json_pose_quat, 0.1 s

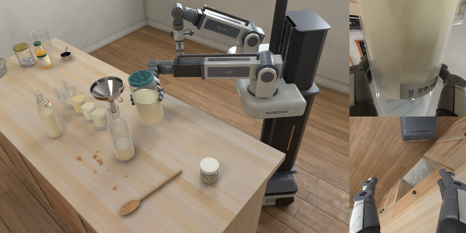R 442 -170 1055, 0 0 -100, 0 100 0, 126, tips 0 -75 146, 12 74 147, -12 74 147. L 611 315 1107, 12 99 -5, -99 12 9, 105, tips 0 58 146, 12 -64 145, -12 -64 145. Camera 481 1356 1899, 1 -75 -66, -100 4 -7
{"right": {"position": [0.442, -0.170, 1.055], "rotation": [0.001, 0.000, -1.000, 0.000], "gripper": 0.126, "thumb": [0.000, -0.075, 0.146], "index": [0.012, 0.074, 0.147], "middle": [-0.012, 0.074, 0.147]}, "left": {"position": [0.611, 0.315, 1.107], "rotation": [0.494, -0.454, 0.563, 0.482], "gripper": 0.105, "thumb": [0.000, 0.058, 0.146], "index": [0.012, -0.064, 0.145], "middle": [-0.012, -0.064, 0.145]}}

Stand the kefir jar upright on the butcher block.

{"right": {"position": [0.442, -0.169, 1.056], "rotation": [0.000, 0.000, -1.000, 0.000]}, "left": {"position": [0.618, 0.306, 1.071], "rotation": [0.519, -0.466, 0.557, 0.451], "gripper": 0.091, "thumb": [0.000, 0.025, 0.145], "index": [0.012, -0.033, 0.148], "middle": [-0.012, -0.030, 0.146]}}
